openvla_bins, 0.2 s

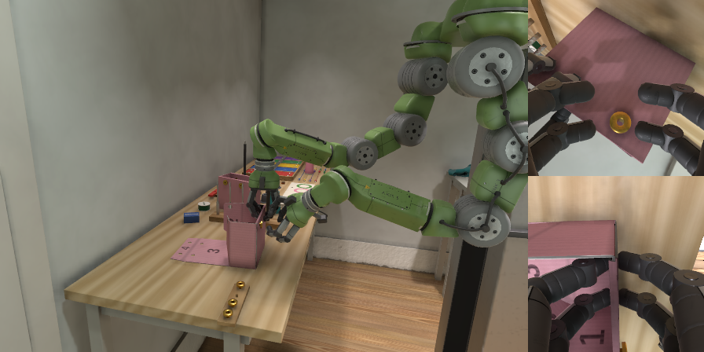R -1 124 1047, -2 97 25, 99 6 -14, 0, tips 19 -9 143, 18 7 143, -18 7 143, -18 -9 144. L 24 143 969, -63 48 60, -9 73 -68, 32, tips 18 24 130, 18 -24 130, -18 -24 131, -18 24 130. Base. Camera 487, 2 -97 -25

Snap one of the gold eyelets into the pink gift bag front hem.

128 128 128 128 128 128 0 128 128 128 128 128 128 128 128 128 128 128 128 129 124 126 121 145 137 64 128 128 128 128 128 128 128 128 128 128 128 128 128 128 128
